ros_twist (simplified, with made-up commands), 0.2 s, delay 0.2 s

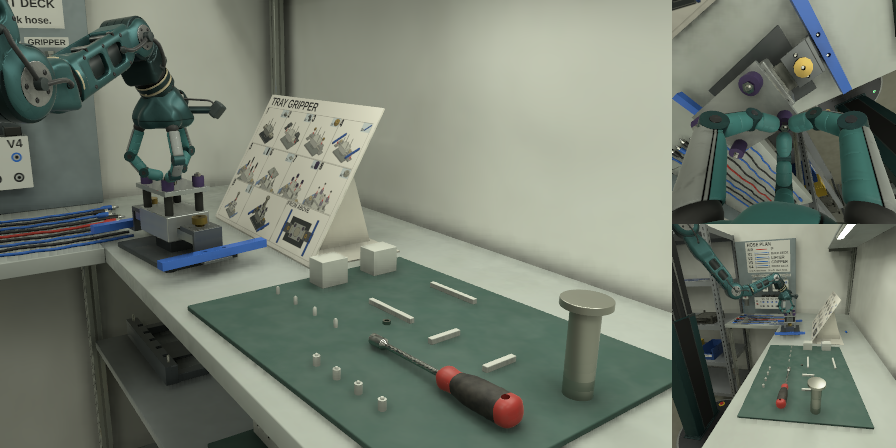R 464 327 145, 0 1 -100, -86 -52 -1, 13, tips 0 -15 137, 13 7 137, -13 7 136. Base. Camera 112 -756 361, 52 81 -26, 84 -54 0

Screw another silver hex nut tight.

twist: {linear: {x: 0.000, y: 0.000, z: 0.000}, angular: {x: 0.00, y: 0.00, z: 0.00}}
gripper: {position: 0.002}
thumb: {thumb_x: 0.000, thumb_y: 0.012, thumb_z: 0.000}
index: {index_x: 0.003, index_y: 0.002, index_z: -0.002}
middle: {middle_x: 0.011, middle_y: -0.007, middle_z: -0.002}
cmd_vel: {linear: {x: 0.000, y: 0.000}, angular: {z: 0.00}}
